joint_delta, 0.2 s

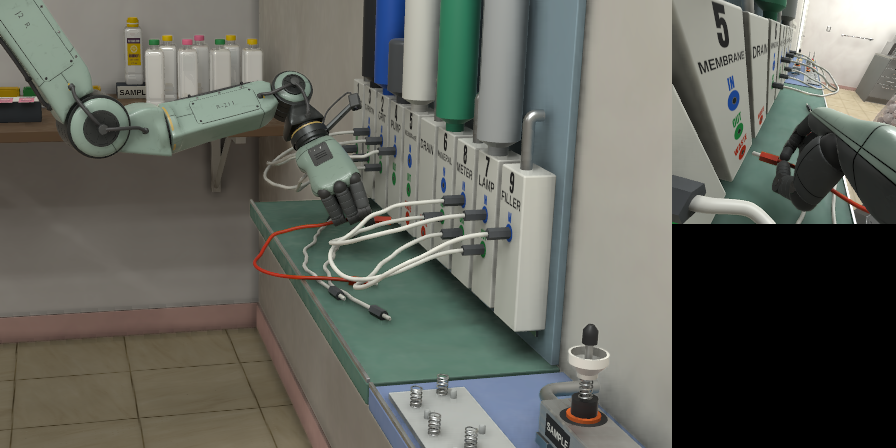R joints -11 25 76 -44 -90 115, 718 -37 60, 45 -7 -89, -16 -99 0, 0, tips 23 44 129, 25 64 132, 8 53 78, -13 51 70. Torso joints 690. Camera 159 -1747 552, 27 93 -26, 96 -28 2

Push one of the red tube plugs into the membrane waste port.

R502492510500515491501t500504498i500495497m500500500r500500500
